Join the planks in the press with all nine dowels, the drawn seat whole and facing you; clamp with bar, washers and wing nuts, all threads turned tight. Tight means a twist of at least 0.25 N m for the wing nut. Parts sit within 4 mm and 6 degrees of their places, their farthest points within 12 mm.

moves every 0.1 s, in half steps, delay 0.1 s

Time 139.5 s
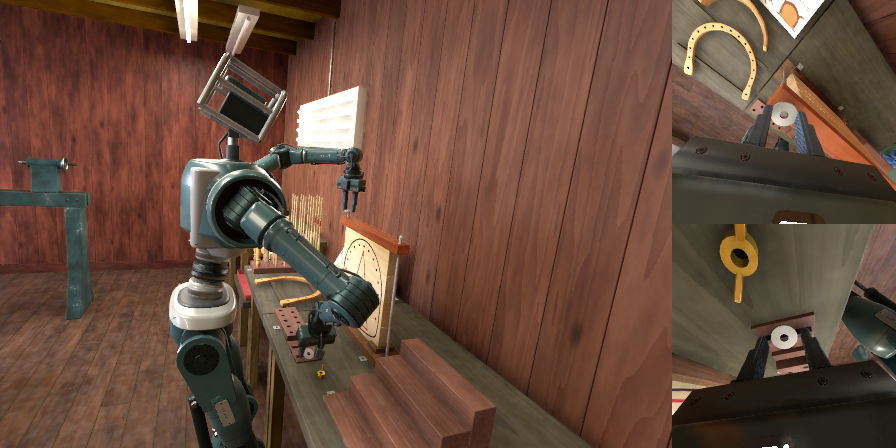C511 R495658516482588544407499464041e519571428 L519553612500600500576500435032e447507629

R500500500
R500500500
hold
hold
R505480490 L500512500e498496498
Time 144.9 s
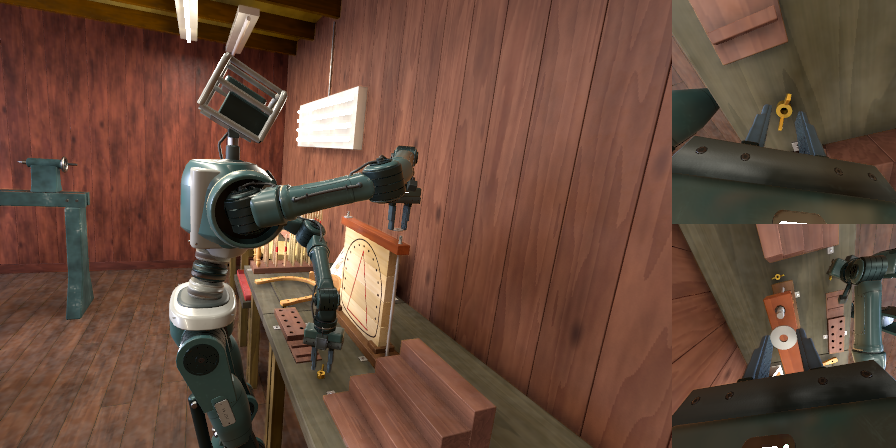C511 R555551522500600499407499464034e531511453 L506655495500600500599500484034e485569560

R506514479 L500522500500500500466
R503518488 L500512500
R501518492
R502516496
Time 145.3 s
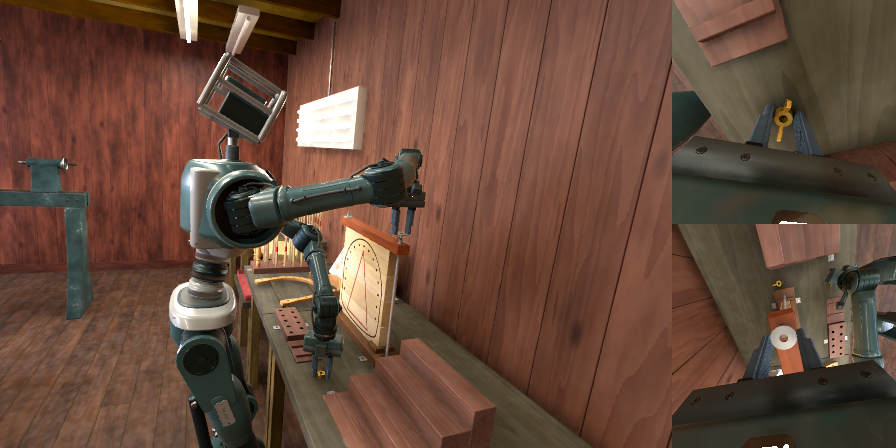C511 R557554517500600499407499464034e531512448 L506660495500600500599500484025e484572558

R500512500
hold
hold
hold
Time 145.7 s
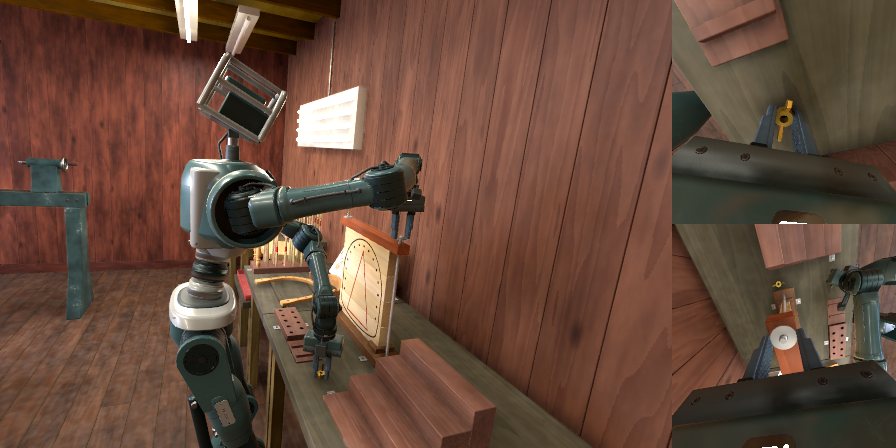C511 R557556516500600499407499464034e531514447 L506660495500600500599500484022e484572558

R500512500 L500484502
R500522500 L500460504
R500522500 L500436522500498500500
R498514500500500500510 L500424548500494500500
